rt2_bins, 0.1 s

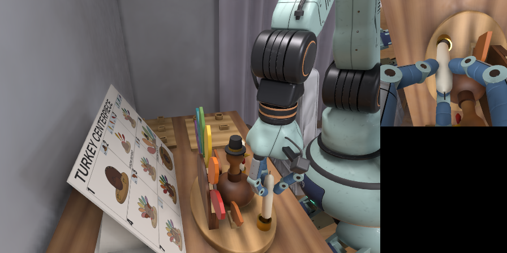R 251 194 137, 0 0 -100, 87 -49 0, 14, tips 0 -15 145, 14 7 146, -13 7 145. Base. Camera 427 559 481, -7 -88 -47, -99 11 -6

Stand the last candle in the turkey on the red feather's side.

0 128 127 127 130 126 128 255 128 128 128 128 128 128 128 128 128 128 128 128
